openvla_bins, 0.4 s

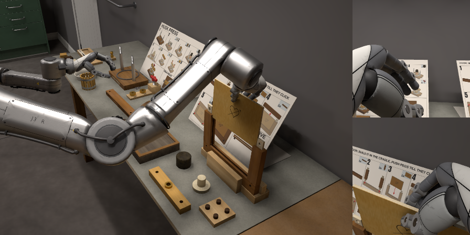R 184 -61 998, -24 51 82, 79 -39 47, 0, tips 17 40 134, 25 57 135, 7 55 135, -11 54 130. L -278 -194 1392, 84 50 23, -44 86 -25, 24, tips 15 -30 134, 25 -71 135, 6 -71 135, -12 -72 132. Base. Camera 791, 0 -85 -53

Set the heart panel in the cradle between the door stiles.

128 153 144 128 131 128 0 128 128 128 128 128 128 128 128 128 128 128 128 128 128 128 128 128 128 60 128 128 128 128 128 128 128 128 128 128 128 128 128 128 128
